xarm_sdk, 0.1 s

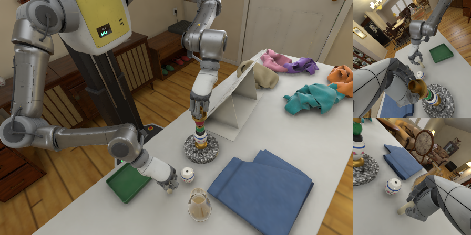R 595 -365 865, 0 0 -100, 99 10 0, 14, tips 16 33 134, 25 62 135, 6 64 135, -11 47 61. L 616 -124 1030, 0 2 -100, -10 100 2, 34, tips 14 -26 134, 26 -76 135, 7 -76 135, -11 -43 71. Camera 848 -564 1492, -44 56 -70, 85 51 -12
right.set_servo_cartesian([594.5, -365.1, 864.8, -180.0, 0.0, 95.9])
right.set_gripper_position(113)
right.move_thumb(15.7, 33.1, 134.3)
right.move_index(25.4, 62.1, 135.4)
right.move_middle(6.4, 64.2, 135.2)
right.move_ring(-10.8, 46.7, 60.8)
left.set_servo_cartesian([615.9, -124.4, 1030.5, 179.0, -0.1, -174.5])
left.set_gripper_position(278)
left.move_thumb(14.5, -25.6, 134.1)
left.move_index(25.6, -75.6, 135.4)
left.move_middle(6.7, -75.9, 135.2)
left.move_ring(-10.5, -43.3, 70.6)

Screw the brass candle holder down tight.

right.set_servo_cartesian([594.6, -365.7, 864.6, -180.0, 0.1, 95.9])
right.set_gripper_position(0)
right.move_thumb(12.7, 41.1, 132.2)
right.move_index(25.0, 59.3, 134.6)
right.move_middle(6.3, 60.7, 134.3)
right.move_ring(-10.8, 46.8, 60.8)
left.set_servo_cartesian([614.0, -126.5, 1029.7, 179.4, 0.1, -152.5])
left.set_gripper_position(280)
left.move_thumb(14.7, -25.7, 134.1)
left.move_index(25.5, -75.4, 135.4)
left.move_middle(6.6, -75.2, 135.1)
left.move_ring(-10.5, -43.3, 71.3)
